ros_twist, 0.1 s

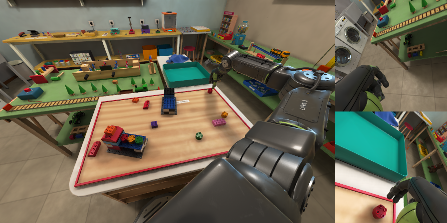R 444 -672 85, -1 1 -100, 75 -66 -1, 50, tips 15 14 124, 24 79 125, 6 80 125, -10 40 66, -21 39 60. L 548 373 131, -4 -1 -100, -99 -16 4, 33, tips 15 -14 110, 15 -80 111, 6 -44 74, -10 -41 66, -22 -40 59. Base. Head -36 45. Camera 87 -49 486, 57 -41 -71, -58 -81 0

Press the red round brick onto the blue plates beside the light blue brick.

right_twist: {linear: {x: 0.013, y: -0.036, z: -0.077}, angular: {x: 0.00, y: 0.01, z: -0.16}}
right_gripper: {position: 0.051}
right_thumb: {thumb_x: 0.000, thumb_y: 0.000, thumb_z: 0.000}
right_index: {index_x: 0.000, index_y: 0.000, index_z: 0.000}
right_middle: {middle_x: 0.000, middle_y: 0.000, middle_z: 0.000}
right_ring: {ring_x: 0.000, ring_y: 0.000, ring_z: 0.000}
right_little: {little_x: 0.000, little_y: 0.000, little_z: 0.000}
left_twist: {linear: {x: 0.003, y: 0.000, z: -0.002}, angular: {x: 0.00, y: 0.00, z: 0.00}}
left_gripper: {position: 0.034}
left_thumb: {thumb_x: 0.000, thumb_y: 0.000, thumb_z: 0.000}
left_index: {index_x: 0.000, index_y: 0.000, index_z: 0.000}
left_middle: {middle_x: 0.000, middle_y: 0.000, middle_z: 0.000}
left_ring: {ring_x: 0.000, ring_y: 0.000, ring_z: 0.000}
left_little: {little_x: 0.000, little_y: 0.000, little_z: 0.000}
cmd_vel: {linear: {x: 0.000, y: 0.000}, angular: {z: 0.00}}
head: {pan: 0.00, tilt: 0.00}
